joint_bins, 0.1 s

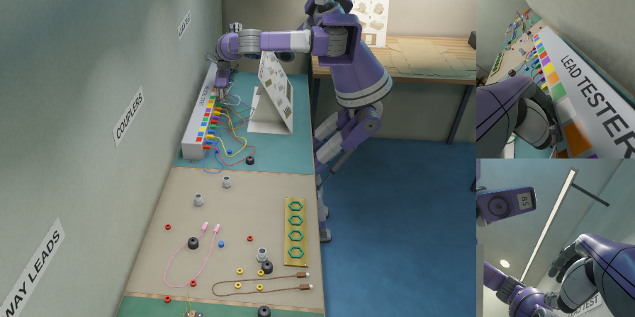R joints 53 22 0 69 151 -99 -76, 459 -168 265, -14 99 3, -4 -4 100, 22, tips 15 28 124, 24 66 125, 6 65 125, -10 40 66. L joints 115 4 -118 72 85 -98 159, 518 70 54, -1 1 -100, 3 -100 -1, 7, tips 9 -36 124, 22 -56 126, 4 -58 126, -10 -43 56. Torso joints 429. Base. Camera 266 1704 966, 8 -79 -60, -99 -10 -1

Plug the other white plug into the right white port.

128 128 128 128 128 128 128 61 128 128 128 128 128 128 128 128 128 128 128 128 128 128 128 130 128 128 129 0 127 134 131 129 124 129 128 124 130 128 129 129 128 128 128 128
